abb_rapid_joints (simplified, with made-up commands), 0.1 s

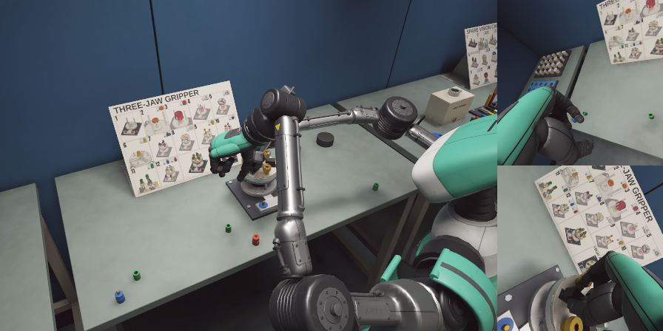R joints 122 6 -99 67 71 -79 54, 655 28 140, 5 -23 -97, 100 10 3, 4, tips 18 33 124, 16 60 125, 6 45 62, -10 43 56, -22 41 50. L joints 146 56 -91 96 85 -102 55, 520 281 332, 0 0 -100, -94 -34 0, 15, tips 15 -26 124, 15 -68 126, 6 -43 74, -10 -40 66, -22 -39 60. Torso joints 163. Base. Camera 107 734 840, 49 -61 -62, -77 -64 2
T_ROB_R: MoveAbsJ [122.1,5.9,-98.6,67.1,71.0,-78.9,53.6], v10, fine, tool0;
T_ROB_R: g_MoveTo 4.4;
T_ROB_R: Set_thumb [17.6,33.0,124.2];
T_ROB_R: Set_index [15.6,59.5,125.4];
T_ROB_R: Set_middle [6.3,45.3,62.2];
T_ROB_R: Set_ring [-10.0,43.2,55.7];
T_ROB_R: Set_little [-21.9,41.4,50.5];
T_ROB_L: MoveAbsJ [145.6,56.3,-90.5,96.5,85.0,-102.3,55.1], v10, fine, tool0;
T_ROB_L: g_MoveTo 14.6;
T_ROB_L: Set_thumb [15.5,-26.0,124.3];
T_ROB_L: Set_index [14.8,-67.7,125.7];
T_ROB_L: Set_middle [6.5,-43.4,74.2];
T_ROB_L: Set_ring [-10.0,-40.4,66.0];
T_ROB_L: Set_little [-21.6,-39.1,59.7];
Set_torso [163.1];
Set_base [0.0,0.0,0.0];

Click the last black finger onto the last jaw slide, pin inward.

T_ROB_R: MoveAbsJ [121.6,6.1,-98.8,67.4,70.6,-78.6,54.0], v40, fine, tool0;
T_ROB_R: g_MoveTo 0.0;
T_ROB_R: Set_thumb [21.3,59.8,113.3];
T_ROB_R: Set_index [20.9,31.8,112.8];
T_ROB_R: Set_middle [6.2,45.0,62.6];
T_ROB_R: Set_ring [-10.3,42.6,55.9];
T_ROB_R: Set_little [-21.3,40.9,50.8];
T_ROB_L: MoveAbsJ [145.6,56.2,-90.5,96.4,85.0,-102.2,55.1], v10, fine, tool0;
T_ROB_L: g_MoveTo 14.7;
T_ROB_L: Set_thumb [15.3,-26.1,124.3];
T_ROB_L: Set_index [14.6,-67.5,125.6];
T_ROB_L: Set_middle [6.3,-43.6,73.6];
T_ROB_L: Set_little [-21.0,-39.1,59.1];
